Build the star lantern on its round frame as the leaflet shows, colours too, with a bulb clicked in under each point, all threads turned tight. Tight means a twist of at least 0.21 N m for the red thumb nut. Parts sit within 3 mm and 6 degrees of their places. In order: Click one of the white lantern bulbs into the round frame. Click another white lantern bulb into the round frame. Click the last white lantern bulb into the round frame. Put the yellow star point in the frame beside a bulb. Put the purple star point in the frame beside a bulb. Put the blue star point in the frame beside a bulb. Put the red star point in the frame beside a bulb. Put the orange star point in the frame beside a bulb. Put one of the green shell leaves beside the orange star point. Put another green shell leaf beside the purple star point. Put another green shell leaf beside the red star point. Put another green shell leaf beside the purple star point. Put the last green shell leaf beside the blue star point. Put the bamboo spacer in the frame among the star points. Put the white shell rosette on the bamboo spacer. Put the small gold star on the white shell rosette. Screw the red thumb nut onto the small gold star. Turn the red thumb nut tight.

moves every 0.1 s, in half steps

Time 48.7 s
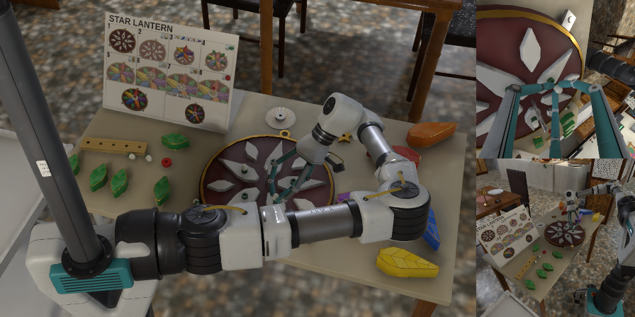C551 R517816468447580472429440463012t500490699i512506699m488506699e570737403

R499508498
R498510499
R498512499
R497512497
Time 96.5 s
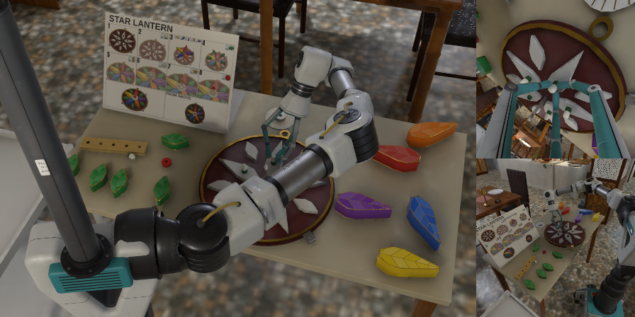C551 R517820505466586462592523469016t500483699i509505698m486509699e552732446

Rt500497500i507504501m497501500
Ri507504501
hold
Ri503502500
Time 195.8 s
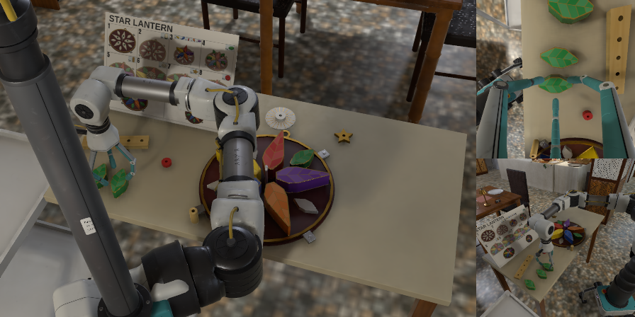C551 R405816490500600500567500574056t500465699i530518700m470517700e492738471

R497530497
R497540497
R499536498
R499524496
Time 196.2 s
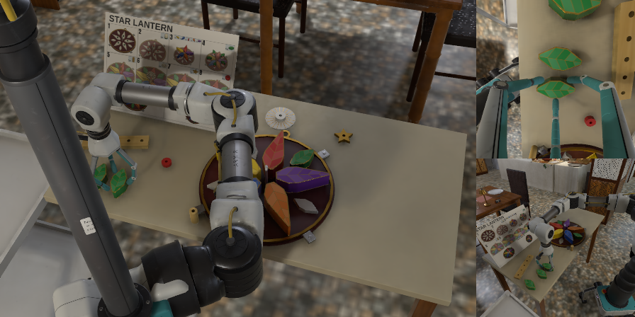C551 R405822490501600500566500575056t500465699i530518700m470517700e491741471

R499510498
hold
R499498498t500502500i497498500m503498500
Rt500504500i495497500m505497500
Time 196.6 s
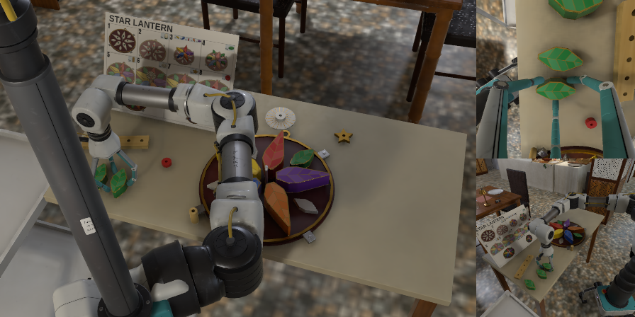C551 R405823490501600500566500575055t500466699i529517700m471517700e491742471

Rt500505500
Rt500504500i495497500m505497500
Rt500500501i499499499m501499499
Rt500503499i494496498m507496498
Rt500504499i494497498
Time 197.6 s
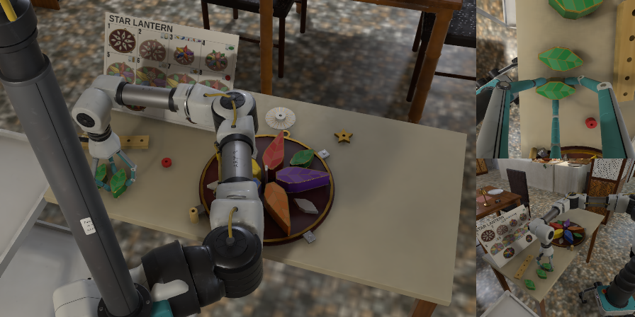C551 R405823490501600500566500575046t500470699i525514699m475515699e491742471

R502450499500498500500
R520426504500496500500
R545422509500492500500
R584436521501488498500
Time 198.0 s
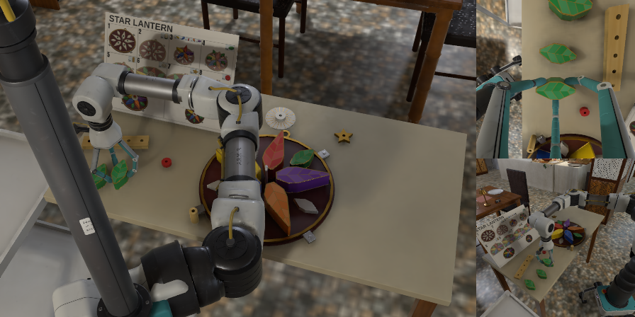C551 R409813491500600500564500577046t500470699i525514699m475515699e494737471

R616454531501482498500
R639472538501478498500
R649478541498476499500
R651480541498476499500e627490467
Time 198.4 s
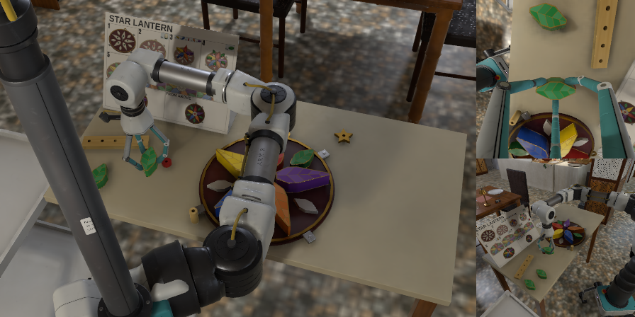C551 R431808497501600500555499584046t500470699i525514699m475515699e513734469

R651480541499476498500
R649480539501476498500
R649482539501476498500i494499499
R649480541501476498500
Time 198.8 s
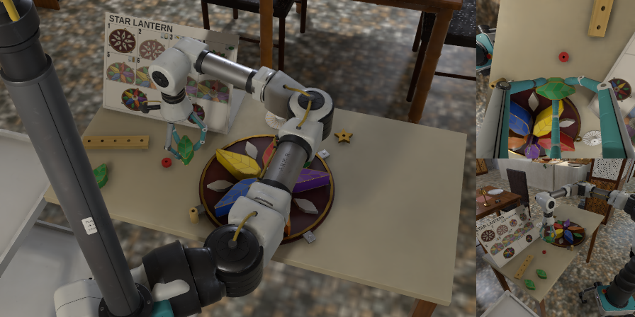C551 R456805504501600500543499591046t500470699i525515699m474515700e532733462

R651480541501476498500
R649480541501476498500
R649482541499476498500e576492448
R645492539499476498500
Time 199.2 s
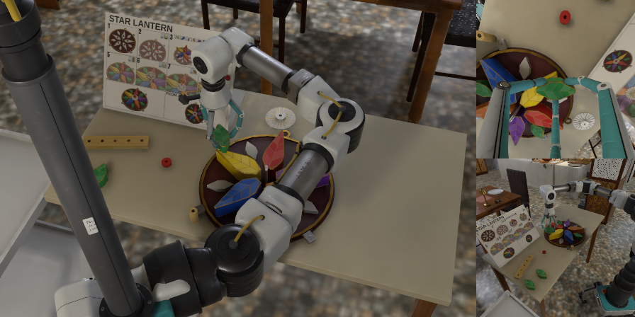C551 R481802511501600500530499596046t500471699i525515699m474515700e546733453

R633506536501478498500
R601542526501484498500
R564568515501490498500
R529576507
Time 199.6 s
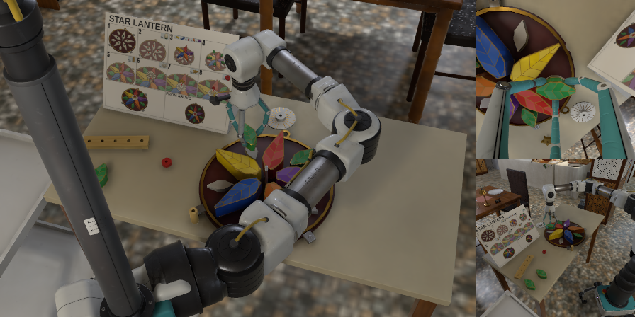C551 R498810516501600500521500598046t500471699i525515699m474515700e554734447

R510562503
R501536498
R499516496
hold
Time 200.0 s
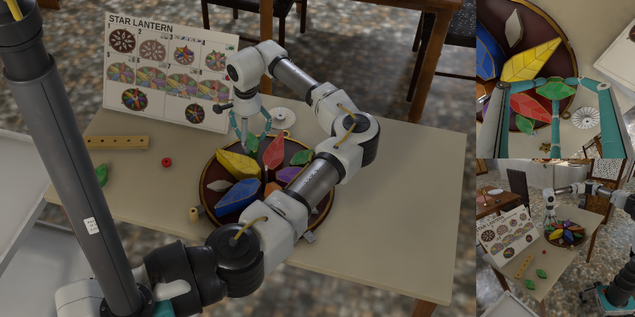C551 R498816516502600500521499598046t500471699i525515699m474515700e554736447

hold
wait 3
R499504498500498500500
R499510496
R499516496499498498500
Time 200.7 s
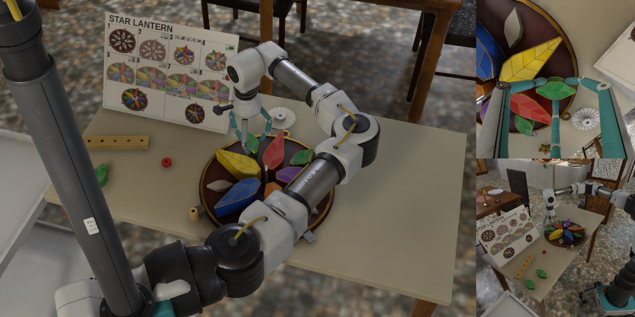C551 R499818516502600500520499598046t500471699i525515699m474515700e554737447

R499518496
R499518498
R499516498
R499510498
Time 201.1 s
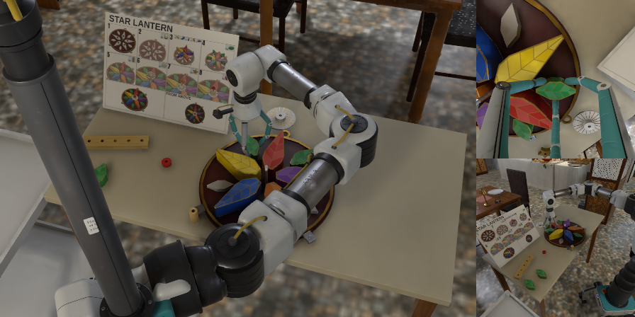C551 R499821516503600500520500598046t500471699i525515699m474515700e553738448

R499504498
hold
hold
Rt500503499i496498499m505498499
Rt500501500i499499500m502499500
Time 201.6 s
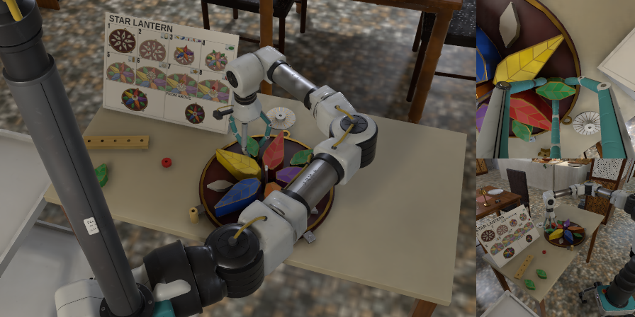C551 R499821516503600500520500598046t500471699i525515699m474515700e553738448

Rt500499500i501500500m499500500
Rt500498500i501501500m499500500
Rt500498500i502502500m498501500
Rt500497500i502502500m498501500
Rt500497500m498501500
Rt500497500i501501500
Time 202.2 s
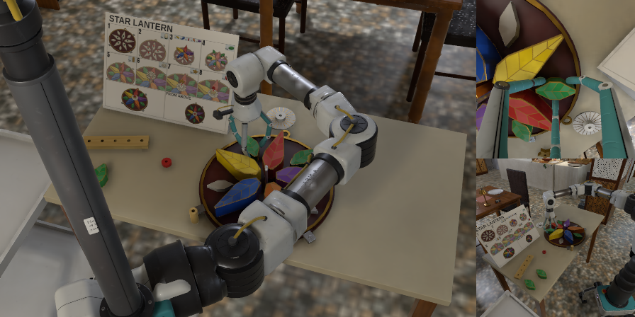C551 R499822516503600500520500598052t500468699i528517699m471516700e553738448

R499492498t500497500
R499468498
R495438496t500495501i501501500m499501500
R481414494500498500500t500497501
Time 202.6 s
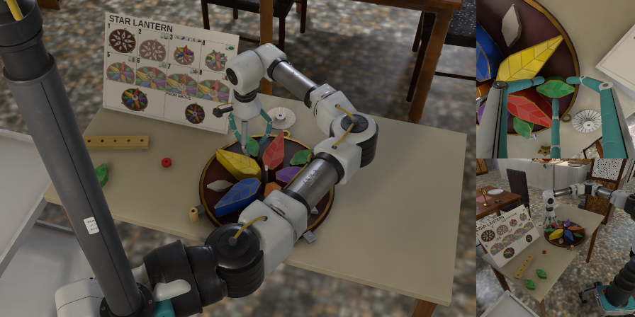C551 R499818516503600500520500598055t500465699i528517699m471517700e554737448

R459410490500496500500t500500501i502500500
R420436482500490500500t500502500e467478528
R383470473500488500500
R357496468500486500500
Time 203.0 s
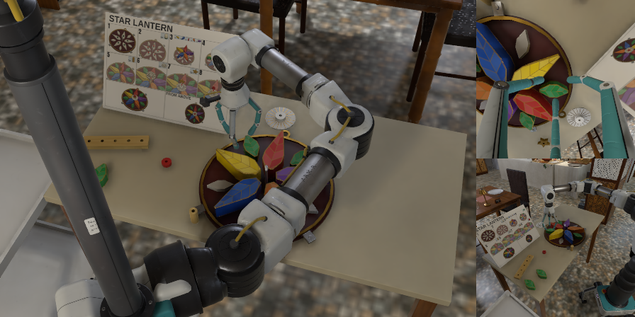C551 R488807514503600500515500599057t500465700i530517699m470517700e549733451

R347508467499486502500
R347512467499484502500
R346512464499484502500
R346512464499484502500
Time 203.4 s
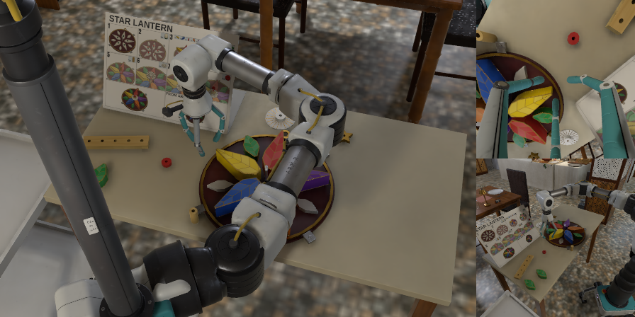C551 R463809509502600500507500600057t500465700i530517699m470517700e536734460

R346512464499484502500e397506544
R347514467501484502500e392504541
R347514467501484502500
R348514465501484502500
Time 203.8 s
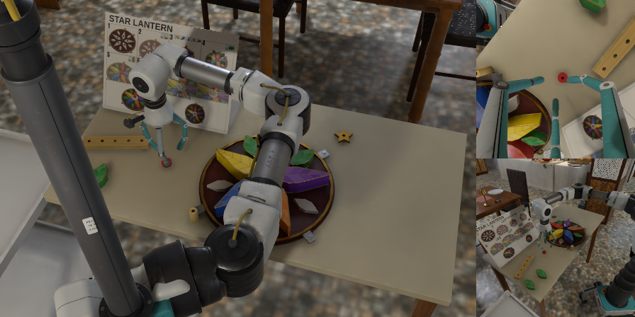C551 R438811504502600500498500600057t500465700i530517699m470517700e518735467

R348512465499484502500
R348512465499486502500
R348512465501486502500
R353512466501486502500
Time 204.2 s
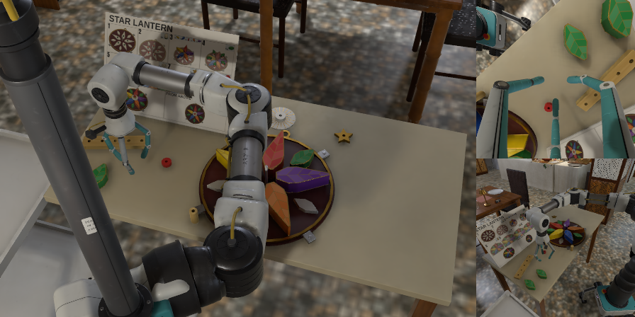C551 R416814499501600499490501600057t500465700i530517699m470517700e496737471

R365510470501486502500
R395508475501488502500
R426506482
R460502488
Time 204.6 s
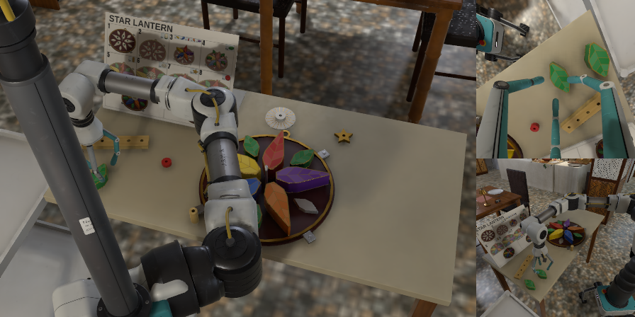C551 R393816495501600500482500598057t500465700i530517699m470517700e479738471

hold
hold
hold
hold
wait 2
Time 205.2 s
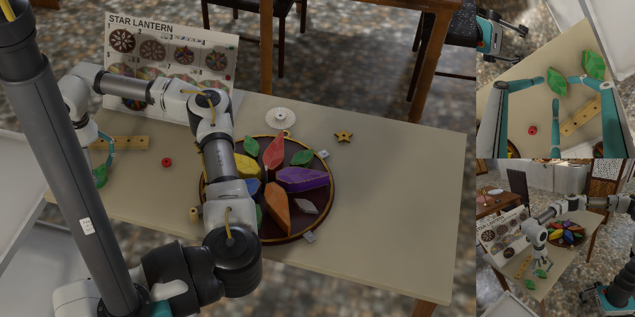C551 R391816494500600500482500598057t500465700i530517699m470517700e477739470

R498514499
R500532500
R500542500
R501538498
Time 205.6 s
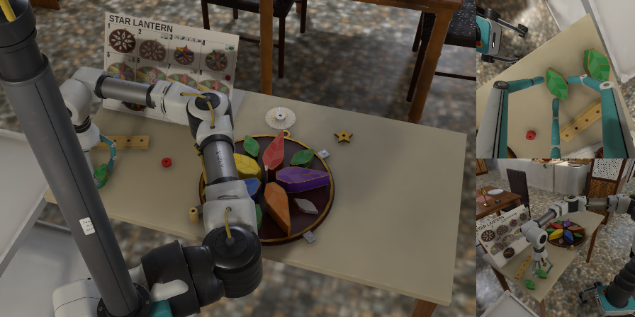C551 R391821494500600500482500598057t500465700i530517699m470517700e477741470

R499522498
hold
R499502498
Rt500504499i498499500m503498499
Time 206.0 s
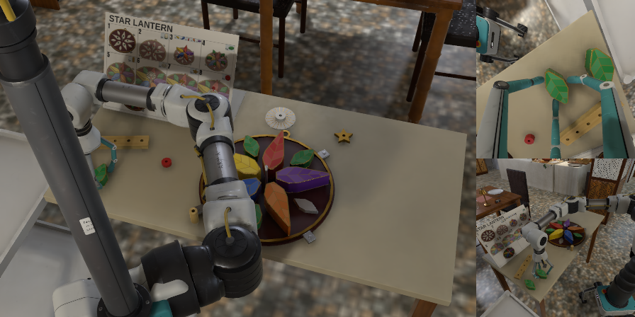C551 R391823494500600500482500598057t500465700i530517699m470517700e477742470

Rt500506499i496498500m505497499
Rt500505500m505497500
Rt500504500i496498500m504498500
Rt500504500i496498500m504498500
Rt500502499i497498499m503499499
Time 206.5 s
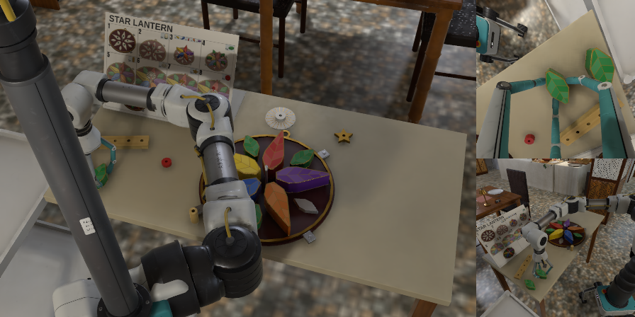C551 R391823494500600500482500598047t500471699i527516700m475515700e477742470

Rt500503499i494496498m506497498
hold
Rm505498499
Ri495498499
hold
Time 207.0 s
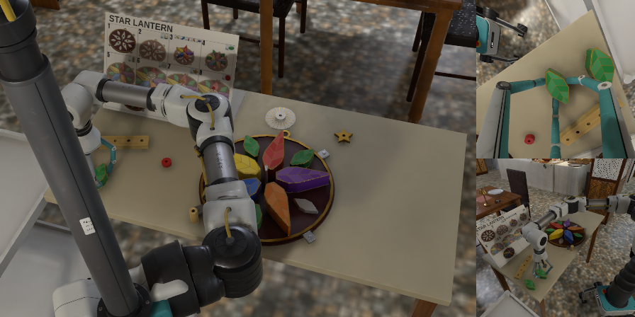C551 R391823494500600500482500598045t500472699i527515699m475514699e477742470

Rm504498499
hold
R506484495
R517462493500506500500
R548446487500518500500
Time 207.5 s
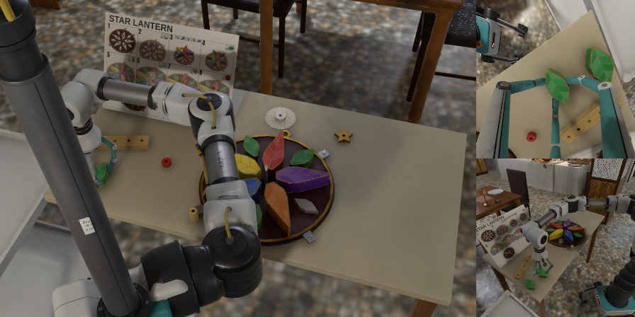C551 R392822494500600500483500598045t500472699i526515699m475514699e478741470

R590448479500534500500
R627456473500546500500
R647464469500554500500
R653464469498558499500e655480486
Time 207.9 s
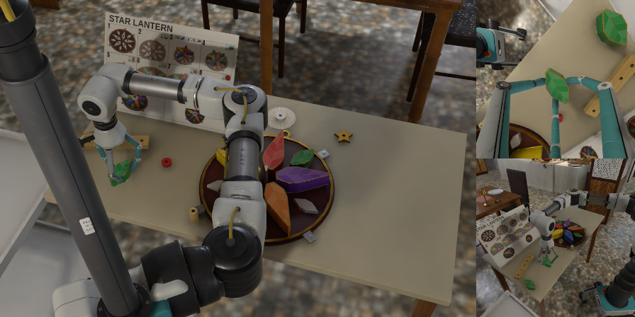C551 R413813490499600501509499600045t500472699i526515699m475514699e497738471

R654466467498558499500e649480476
R654466467498558499500
R654468467499558498500
R654466467499558498500
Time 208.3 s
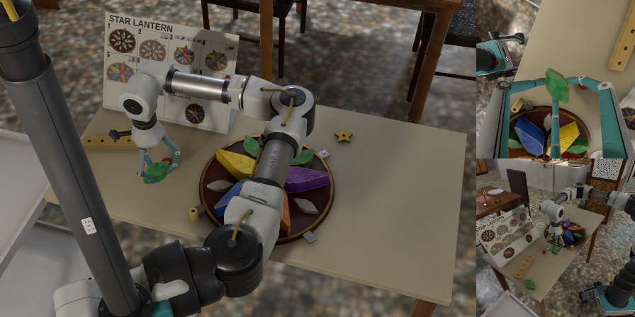C551 R435809486499600501537500593045t500472699i526515699m475514699e523734466

R654466467499558498500
R654466467498558499500i495496499m505499500
R654466467498558499500
R653466469498558499500
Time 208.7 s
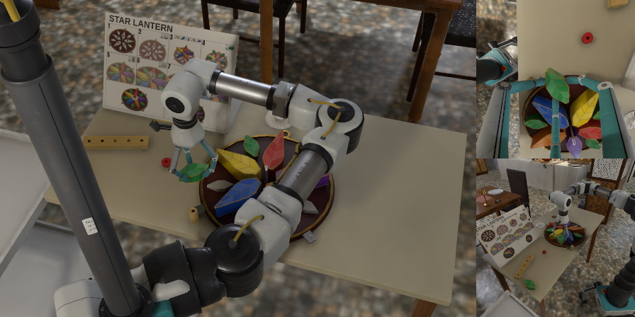C551 R464803480499600500569500573045t500472699i527515699m476514700e546733453

R653466469499558498500
R653466469501558498500
R652466466501558498500
R652466466501558498500
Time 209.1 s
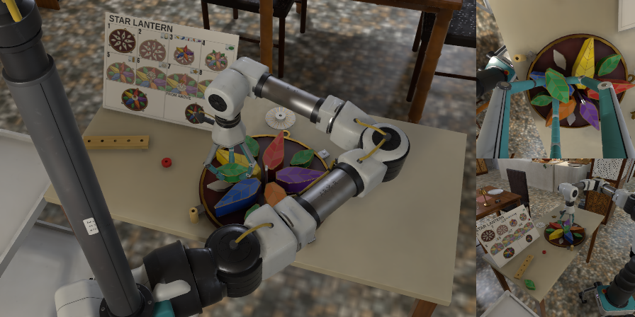C551 R490798475499600501589500546045t500472699i527515699m476514700e566733435

R652466466498558499500i494498499m504498499
R654466467498558499500
R653466469498558499500
R650476468499556498500e553512372
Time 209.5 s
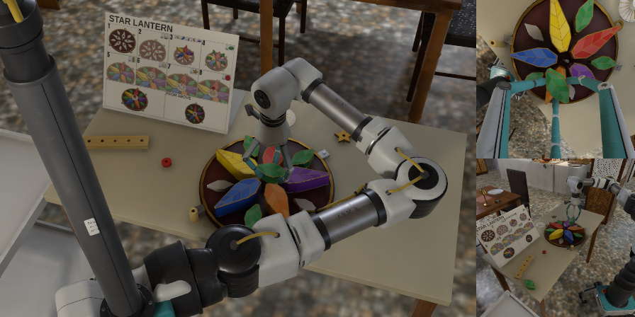C551 R516793470499600500599501514045t500472699i527515699m476514700e579734413

R641494469501554498500e540514380
R614526474501544498500e528516400
R574562483501530498500e521512425
R538592491e508504461
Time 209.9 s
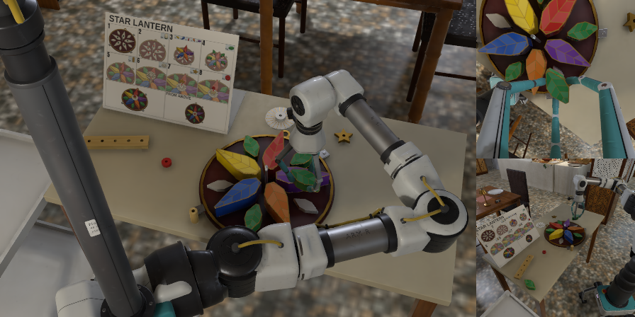C551 R534798466500600501600500490045t500472699i527515699m475514700e585736395

R511606497e506504479
R502600499
R499578498
R499552496
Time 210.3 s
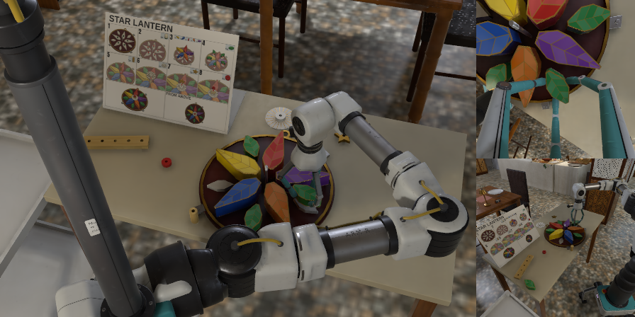C551 R535813466500600500599500489045t500472699i527515699m475514700e585736393

R499526498
hold
hold
hold
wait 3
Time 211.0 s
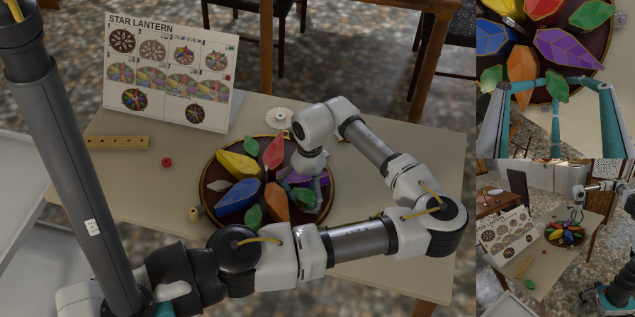C551 R535816466500600500599500490045t500472699i527515699m475514700e585736393

R499500498496500501500
R499502498494500500500
R499506498
R498508499496500499500
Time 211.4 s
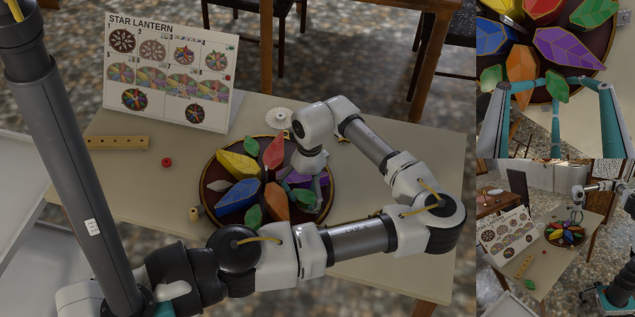C551 R535817466500600498599500490045t500472699i527515699m475514700e585736394

R499510498
R499514498
R499516498
R499516498
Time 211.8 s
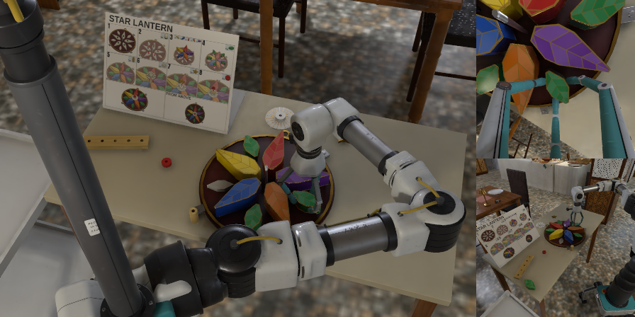C551 R535820466501600497599499490045t500472699i527515699m475514700e585736395

R498510499
hold
R499500498
hold
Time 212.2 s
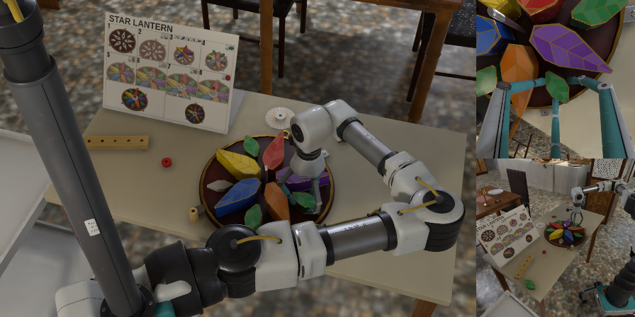C551 R535821466501600497599499490045t500472699i526515699m475514700e584736396

Ri494496499m506499498
hold
Rt500501500i497498499m503499499
Rt500501500i500501500m500500501
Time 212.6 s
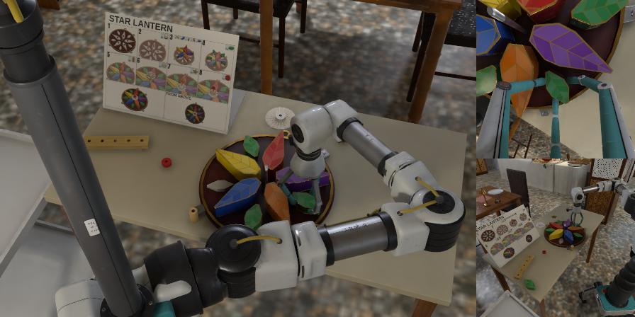C551 R535821466501600497599499490046t500471699i527515699m475514699e584736396

Rt500499500i501501500m499500501
Rt500498500i501501500m498501500
Rt500497500i502501500
Rt500497500i503501500m498502500
